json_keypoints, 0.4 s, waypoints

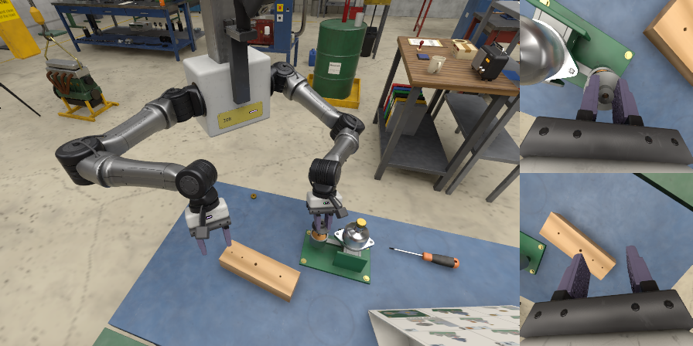R 575 -329 252, 41 -7 -91, -17 -99 0, 51. L 626 -6 148, 34 -18 -92, -48 -88 0, 21. Base. Camera 909 -386 787, -63 36 -69, 51 86 -2
{"right": {"points": [525.8, -320.8, 360.9, 581.6, -294.6, 252.0, 569.4, -364.2, 251.9]}, "left": {"points": [584.6, 16.2, 258.3, 615.9, -23.6, 147.7, 635.3, 12.2, 147.7]}, "base": [0.0, 0.0, 0.000]}

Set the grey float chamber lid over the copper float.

{"right": {"points": [526.2, -320.4, 360.7, 582.0, -294.2, 251.8, 569.8, -363.9, 251.8]}, "left": {"points": [584.0, 17.3, 239.6, 617.0, -19.4, 128.9, 633.0, 10.2, 129.0]}, "base": [0.0, 0.0, 0.001]}
